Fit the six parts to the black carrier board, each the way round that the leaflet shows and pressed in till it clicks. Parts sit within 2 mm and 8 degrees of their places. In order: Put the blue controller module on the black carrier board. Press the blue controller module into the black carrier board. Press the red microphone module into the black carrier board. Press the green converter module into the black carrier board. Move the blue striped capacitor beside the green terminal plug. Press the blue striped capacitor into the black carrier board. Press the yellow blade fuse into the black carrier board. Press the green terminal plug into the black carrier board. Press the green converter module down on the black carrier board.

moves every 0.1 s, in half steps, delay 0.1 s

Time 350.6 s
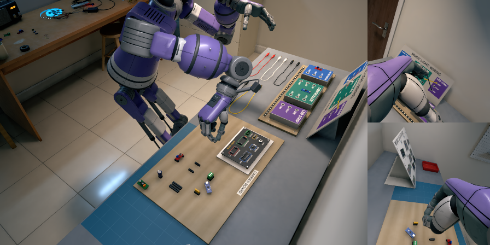C544 R524663396509597477413497451000t516537622i517556622m506543573r490540565e471592428 L574629520513548413401500485096t515512623i521394624m504394625r487393622e549672594

R492602479519526502500
R491604476519526502500
R491602476518524504500
R492602479517524506500
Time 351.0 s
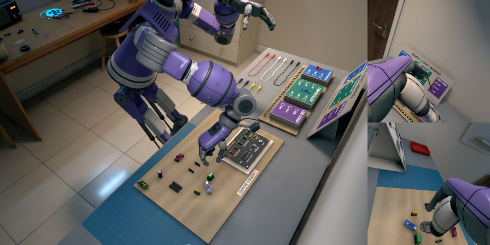C544 R522686391503599490405500470014t515527624i515567625m506544574r490540566e481602426 L574629520513548413401500485096t515512623i521394624m504394625r487393622e549672594

R495592482514518507500
R495582487510514507500
R496564494
R498546499
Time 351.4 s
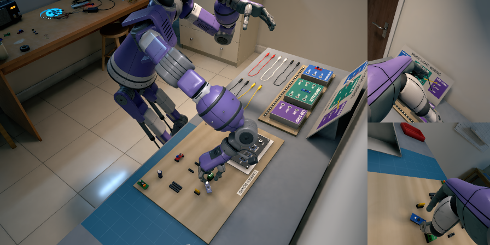C544 R520705388497600500402497482014t515526624i515567625m506544574r490540566e494616427 L574629520513548413401500485096t515512623i521394624m504394625r487393622e549672594

R500526500500500500500
R500510500
hold
hold
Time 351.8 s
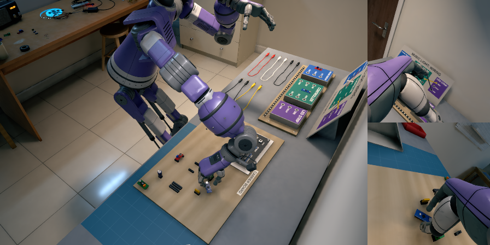C544 R520710388497600500402497482014t515526624i515567625m506544574r490540566e496620428 L574629520513548413401500485096t515512623i521394624m504394625r487393622e549672594

hold
R498500499
R496506498
R494512499
R496516500
R497516501498498499500
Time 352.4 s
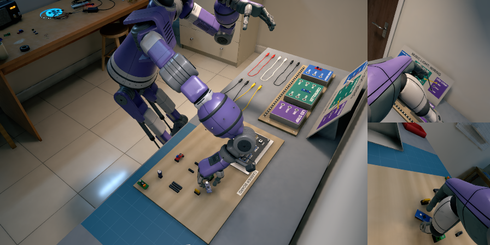C544 R519711388497600500402497482014t515526624i515567625m506544574r490540566e496621428 L574629520513548413401500485096t515512623i521394624m504394625r487393622e549672594

R500516500
R498512499500500500500
R500506500
hold
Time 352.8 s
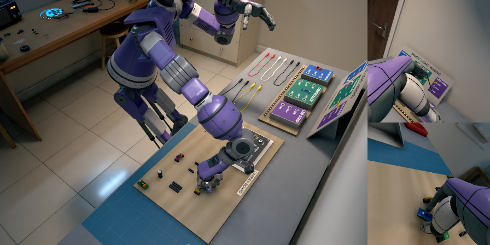C544 R519714388497600499402497482014t514527624i515567625m506544574r490540566e497622428 L574629521513548413401500485096t515512623i521394624m504394625r487393622e549672594

Rt501500500
Rt501499501
Rt501501501i500499501
Rt501504500i500497500
Rt500505500i500496500
R498506499t500505500i500494500
Rt500505500
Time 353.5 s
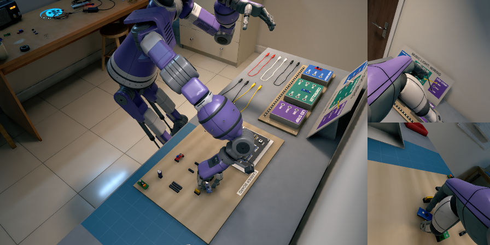C544 R519714388498600499402497482011t515528624i515565625m506543574r490540566e497622428 L574629521513548413401500485096t515512623i521394624m504394625r487393622e549672594

Rt500506500i500495500
Rt501507500i501494500
Rt501505500i501495500
Rt501507498i501495498
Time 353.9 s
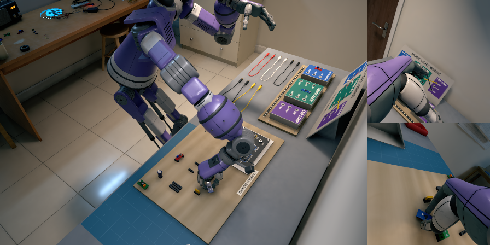C544 R520713388498600499402498482007t514530625i515560626m506543574r490540566e497622428 L574629521513548413401500485096t515512623i521394624m504394625r487393622e549672594

Rt501511496i501491496m500500497r500500497
R496504500t501513496i501490496
R496492500t501515496m500500497r500500497
R497476501499498502500m500500497r500500497
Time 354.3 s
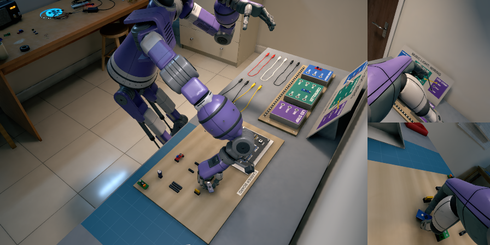C544 R519713388498600499402498482006t514530625i516558625m506544572r490540564e496622428 L574629521513548413401499485096t515512623i521394624m504394625r487393622e549672594

R506466505497490501500t502513496m500500497
R513466510496478498500i502489497m500500497r500500497
R520476518494464495500
R524488524490456493500t502512497m500500497r500501497
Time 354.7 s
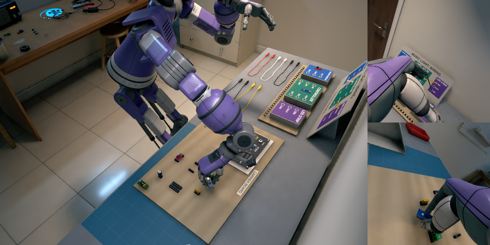C544 R520708389498600497403497474005t514532624i516559626m506544569r490540561e494617427 L574629520513548413401500485096t515512623i521394624m504394625r487393622e549672594

R527496528486452493500
R527498528482450491500
R527496528482450491500m500500497r500501498
R527496528481452493500
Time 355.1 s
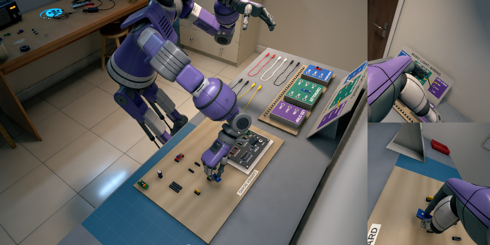C544 R526706394506599488418498443005t515532625i516560626m506544566r490541558e490609427 L574629520513548413401500485096t515512623i521394624m504394625r487393622e549672594

R527498526482452496500
R527498526481452498500m500501498r500501499
R527498526482452500500e498500499
R527498526485454504500e485520489
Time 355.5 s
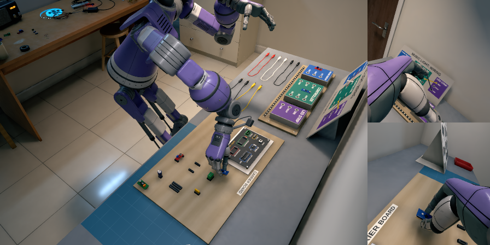C544 R532705400515596478444490418005t515532625i516560626m506544564r490542556e491605428 L574629520513548413401500485096t515512623i521394624m504394625r487393622e549672594

R527498524488454507500e480524486
R527496524489454508500e479518488
R528496524492454512500e477522487
R528496524495454515500e482510491
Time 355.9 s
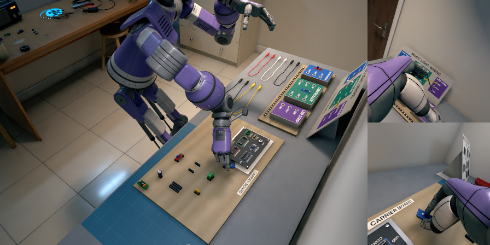C544 R538704405519595475476479405006t515532625i516560626m506545563r490543556e488609426 L574629520513548413401500485096t515512623i521394624m504394625r487393622e549672594

R527496522497452516500
R529496523500452518500
R530494521504452520500
R530496521507452519500
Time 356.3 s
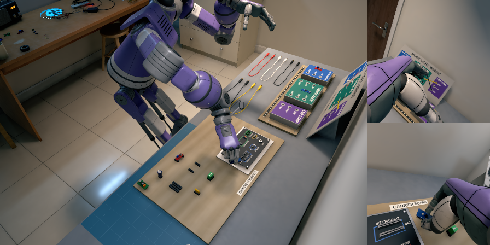C544 R544703410516596479513477404006t515532625i516560626m506545563r490543556e486609425 L574629520513548413401500485096t515512623i521394624m504394625r487393622e549672594

R530496521509450518500
R529496523511452519500
R529494523510452516500e502470510
R527496522509454513500e507474510
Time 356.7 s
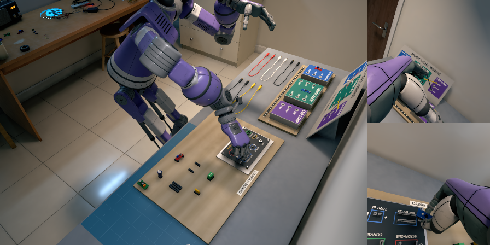C544 R551703415507599489549487414006t515532625i516560626m506545563r490543556e484605426 L574629520513548413401500485096t515512623i521394624m504394625r487393622e549672594

R525498518507460510500
R520502514506468505500
R511516510504480502500
R505524504502492501500
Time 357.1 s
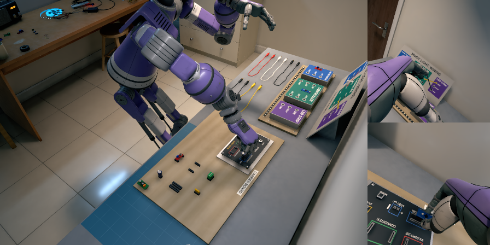C544 R556702420502600496573496432006t515532625i516560626m506545563r490543556e486601428 L574629520513548413401500485096t515512623i521394624m504394625r487393622e549672594

R500520500
hold
hold
hold
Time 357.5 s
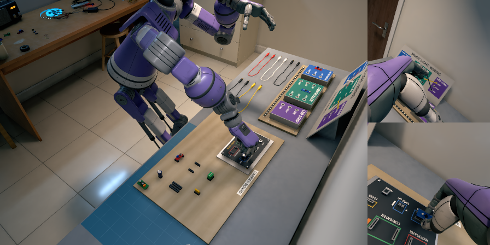C544 R556706420502600496576496435006t515532625i516560626m506545563r490543556e487604427 L574629520513548413401500485096t515512623i521394624m504394625r487393622e549672594

R498500499500500496500
R499500497499500493500
hold
hold
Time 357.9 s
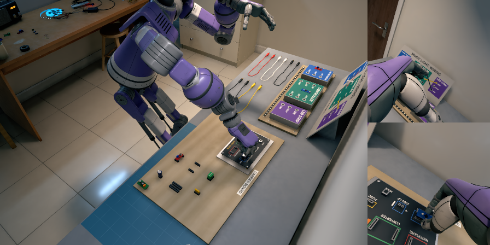C544 R556706420504600496576494435006t515532625i516560626m506545563r490543556e485605426 L574629520513548413401500485096t515512623i521394624m504394625r487393622e549672594

R500500500
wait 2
Rt501508498i501491497
Rt500503499i500497499
Rt500499500i500501500
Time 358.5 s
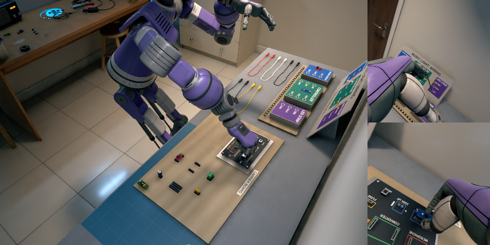C544 R556706420505600496576494435006t515531625i516560626m506545563r490543556e484605426 L574629520513548413401500485096t515512623i521394624m504394625r487393622e549672594

Rt500499500
Rt500498500i500502500
Rt500498500i500502500
Rt500495500i499507500m500500502r500499502
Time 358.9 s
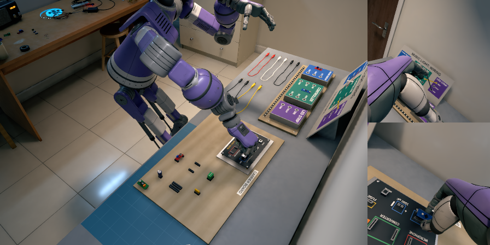C544 R556706420505600496576494435009t515529625i516562626m506545563r490543556e484605426 L574629520513548413401500485096t515512623i521394624m504394625r487393622e549672594

Rt500497500i499505500r500499505
Rt500499499i499503499m500499507r500499505
Rm500497506r500499505
Rt500501500m500499507r500499505
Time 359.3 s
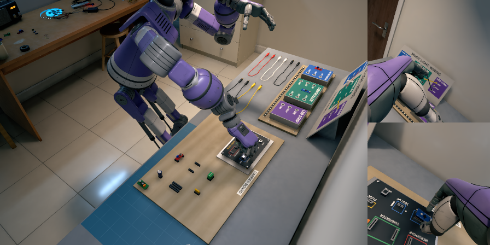C544 R556706420505600496576494435014t515526624i515567626m506544567r490542560e484605426 L574629520513548413401500485096t515512623i521394624m504394625r487393622e549672594

Rm500500505r500499505
R500498500
R500492500m500500502
R500486500m500500502
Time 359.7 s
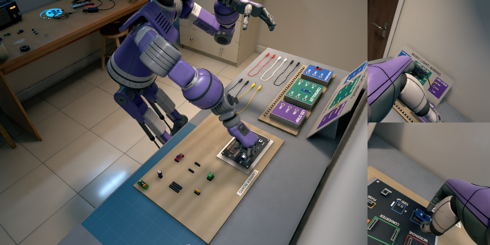C544 R556706420505600496576494435013t515527625i515567625m507543573r490540566e484605426 L574629520513548413401500485096t515512623i521394624m504394625r487393622e549672594

R499482502
R499480502
R500484500
R500490500
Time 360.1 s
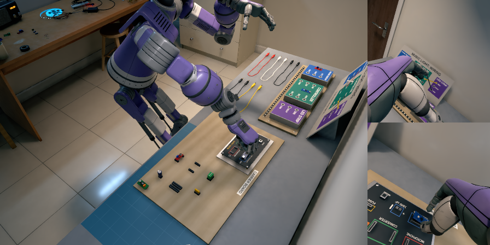C544 R556702420505600496576494435013t515527625i515567625m507543574r490541566e483603426 L574629520513548413401500485096t515512623i521394624m504394625r487393622e549672594

R500494500
hold
hold
hold
R500490500500496500500t500495500i500505500
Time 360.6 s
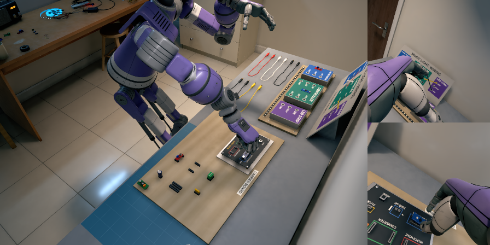C544 R556701420505600496576494435013t515527625i515567625m507543574r490541566e482601426 L574629520513548413401500485096t515512623i521394624m504394625r487393622e549672594

R500480500500490500500t500489500i500511500
R500484500502476501500t500487500i500513500
R498496499502464501500i500509500e480488500
R499502497503452499500
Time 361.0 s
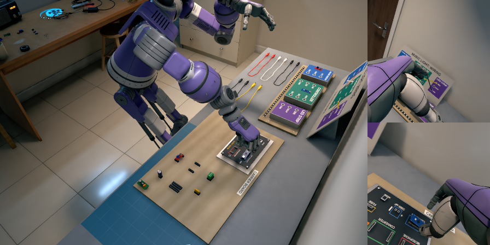C544 R556698420505600497581494442026t515518625i515576625m507543575r490541566e480599427 L574629521513548413401500485096t515512623i521394624m504394625r487393622e549672594

R501502498503448499500
R500502500501446498500
R500502500501444498500
R500504500504446497500
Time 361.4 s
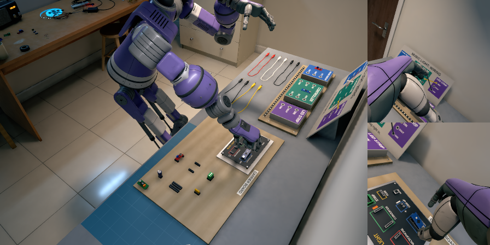C544 R556698420506600500597494475033t514514625i515580625m507543575r490541566e477599426 L574629520513548413401500485096t515512623i521394624m504394625r487393622e549672594

R500502500504444497500
R500504500502446496500
R500502500502446496500
R500502500502446496500
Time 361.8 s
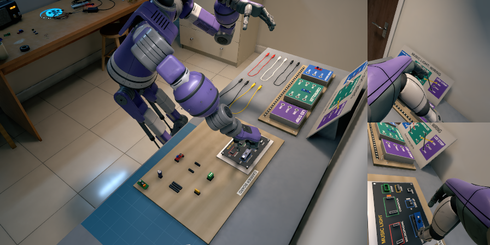C544 R556699420507600504598492516033t515514625i515580625m507543575r490541566e479601426 L574629520513548413401500485096t515512623i521394624m504394625r487393622e549672594

R500502500501446494500
R500504500501446494500
R498504499503450495500
R500502500502456496500
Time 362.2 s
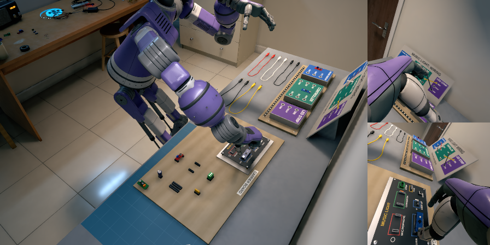C544 R556699420509599507584489554033t515514625i515580625m507543575r490541566e484607425 L574629520513548413401500485096t515512623i521394624m504394625r487393622e549672594

R500502500500464496500
R501508503500476496500
R499514502501484498500
R500512500
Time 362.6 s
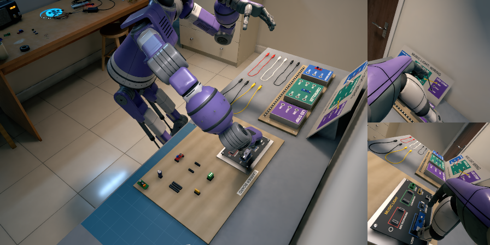C544 R556700420510599510566486574033t515514625i515580625m507543575r490541566e489612426 L574629520513548413401500485096t515512623i521394624m504394625r487393622e549672594

hold
hold
hold
R499506502
R501514503
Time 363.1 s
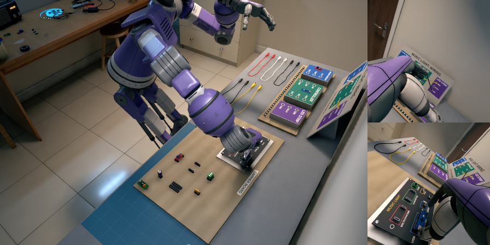C544 R556702420509599511563486576033t515514625i515580625m507543575r490541566e491614426 L574629520513548413401500485096t515512623i521394624m504394625r487393622e549672594

R502518501
R500518500
R500518500
R500514500
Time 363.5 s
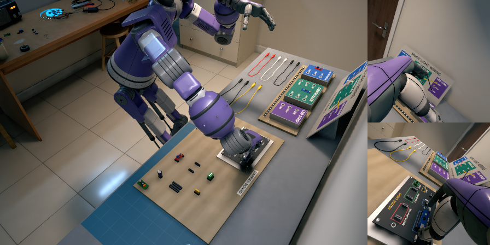C544 R556705420509599511563486576033t515514625i515580625m507543575r490541566e492616426 L574629520513548413401500485096t515512623i521394624m504394625r487393622e549672594

hold
R500502500
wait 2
Rt500506500i500495500
hold
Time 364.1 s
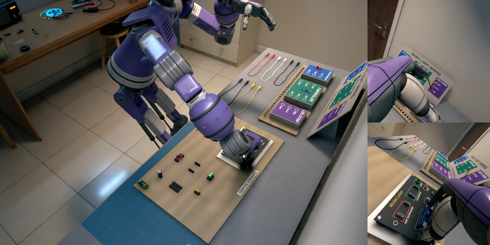C544 R556707420509599511563486576033t515514625i515580625m507543575r490541566e492617426 L574629520513548413401500485096t515512623i521394624m504394625r487393622e549672594

Rt500506500i500495500
Rt500505500i500495500
Rt500501500i500498500
Rt501504499i501495499m500500498r500500498
R500494500499500502500m500500497r500500497
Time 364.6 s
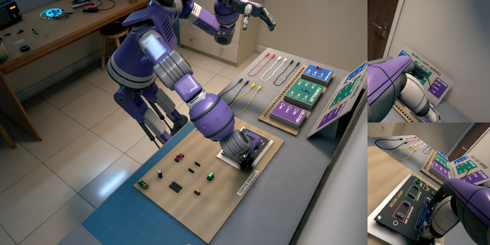C544 R556707420509599511563486576025t515519625i515575626m507543575r490541566e492617426 L574629520513548413401500485096t515512623i521394624m504394625r487393622e549672594

R500484500t501506499i501494499m500500497
R502478501496500505500t500506499m500500497r500500497
R501482503489500508500i500495500m500500497
R501488503486500511500r500501498
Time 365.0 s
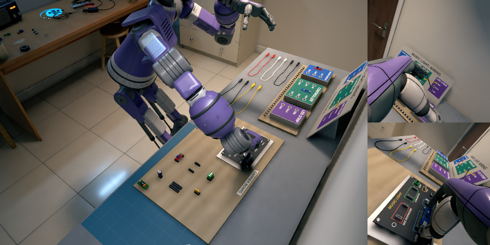C544 R556704420508599509564488576025t515519624i516574625m507543571r490541563e492615427 L574629520513548413401500485096t515512623i521394624m504394625r487393622e549672594

R501492503485500513500
R502498501488500512500
R500508500492498507500
R500512500
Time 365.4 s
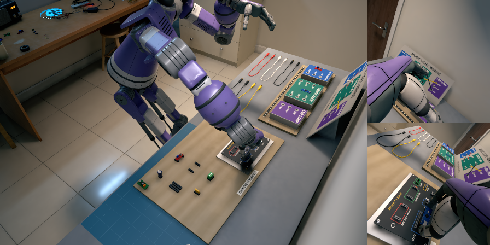C544 R556702420499600499564501577025t515520624i515575626m507543569r490541561e495609429 L574629521513548413401500485096t515512623i521394624m504394625r487393622e549672594

R500506500497500501500
hold
hold
hold
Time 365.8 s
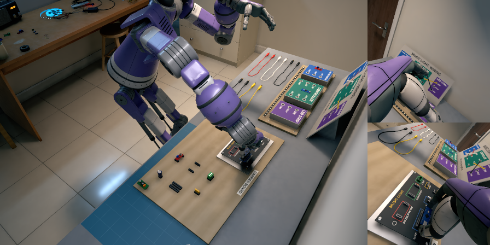C544 R556704420498600497564504577025t515520624i515575626m507543569r490542561e496609430 L574629520513548413401500485096t515512623i521394624m504394625r487393622e549672594

R499504497504498495500
R499508497508496493500
R498512499
R498510499501500498500
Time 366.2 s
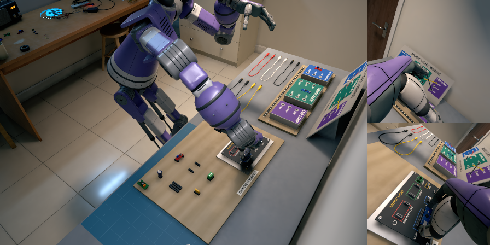C544 R556705420500600500563500578025t515520624i515575626m507543569r490542561e495611429 L574629520513548413401500485096t515512623i521394624m504394625r487393622e549672594

hold
hold
hold
Rt500502500i500497500
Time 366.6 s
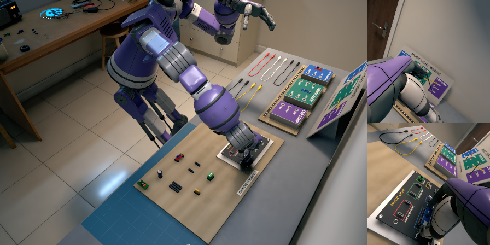C544 R556706420501600500563499578025t515520624i515575626m507543569r490542561e495612428 L574629521513548413401500485096t515512623i521394624m504394625r487393622e549672594

Rt500499500i500499500
Ri500501500
Rt500498500i500502500
Rt500498500i500503500
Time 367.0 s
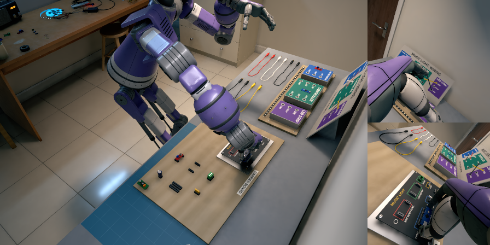C544 R556706420501600500563499578026t515518624i515575626m507543569r490542561e495612428 L574629520513548413401500485096t515512623i521394624m504394625r487393622e549672594

Rt500497500i500503500
Ri500503500m500500501r500500501
Rm500500503r500499503
Rm500500504r500499504
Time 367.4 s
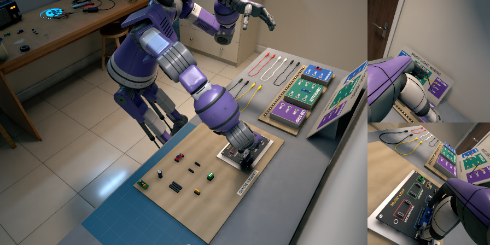C544 R556706420501600500563499578030t515516624i515579626m507543569r490542561e495612428 L574629520513548413401500485096t515512623i521394624m504394625r487393622e549672594

Rm500500504
R500496500r500500502
R500490500i500499499
R500482500r500500501
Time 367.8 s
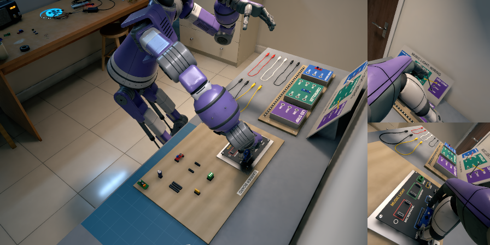C544 R556706420501600500563499578031t515515624i515580626m507543574r490541565e495612428 L574629520513548413401500485096t515512623i521394624m504394625r487393622e549672594

R500480500
R500480500
R500486500
R500490500
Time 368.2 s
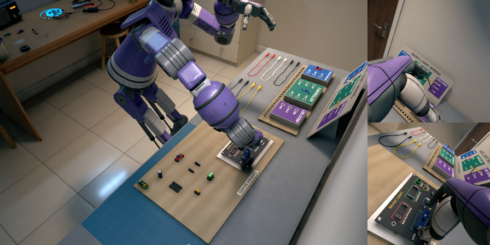C544 R556702420501600500563499578031t515515624i515579625m507543574r490541566e494609429 L574629520513548413401500485096t515512623i521394624m504394625r487393622e549672594

hold
hold
hold
Rt500505500i500495500
hold
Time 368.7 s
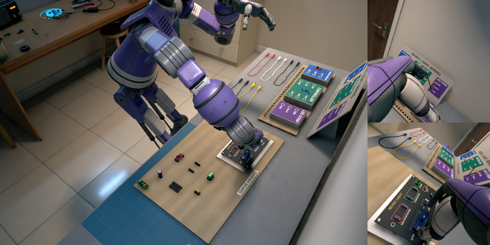C544 R556701420501600500563499578031t515515624i515579625m507543574r490541566e494608429 L574629520513548413401500485096t515512623i521394624m504394625r487393622e549672594

hold
Rt500504500i500496500
Rt500504500i500496500
hold
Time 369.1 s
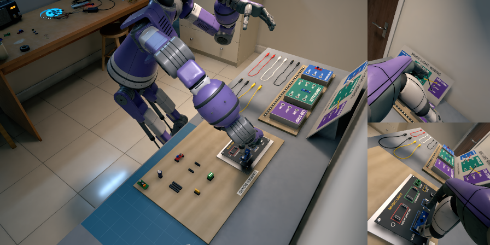C544 R556701420501600500563499578022t515521624i515573625m507543574r490541566e494608429 L574629520513548413401500485096t515512623i521394624m504394625r487393622e549672594

Rt500504500i500496500
Rt500504500
Rt500504500i500497500
Rt500504500i500496500
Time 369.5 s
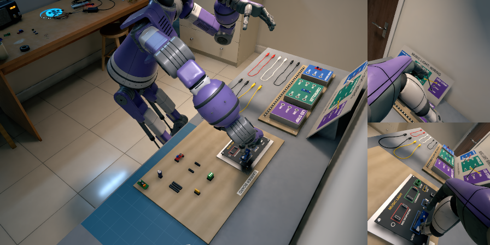C544 R556701420501600500563499578016t515525624i515569625m507543574r490541566e494608429 L574629520513548413401500485096t515512623i521394624m504394625r487393622e549672594

Rt500504500
Rt500504500i500496500
Rt500504500i500496500
Rt500504500
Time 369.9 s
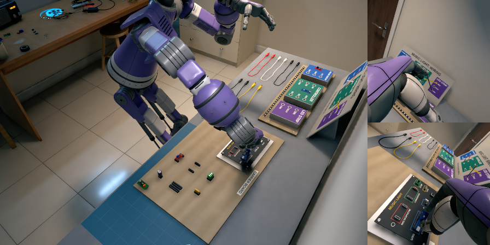C544 R556701420501600500563499578010t515530624i515565625m507543574r490541566e494608429 L574629520513548413401500485096t515512623i521394624m504394625r487393622e549672594

Rt500504500i500496500
Rt500504500i500496500
Rt500504500i500496500
Rt500504500i501496500
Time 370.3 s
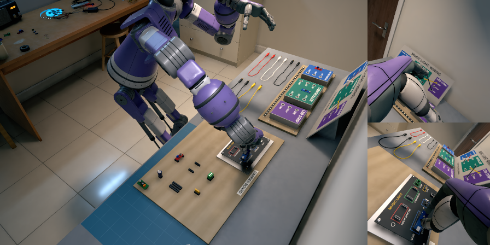C544 R556701420501600500563499578003t515534624i516560625m507543574r490541566e494608429 L574629520513548413401500485096t515512623i521394624m504394625r487393622e549672594

Rt500505500i501496500
Rt500505500i501496500
Rt500505500i500496500
Rt500504500i500496500
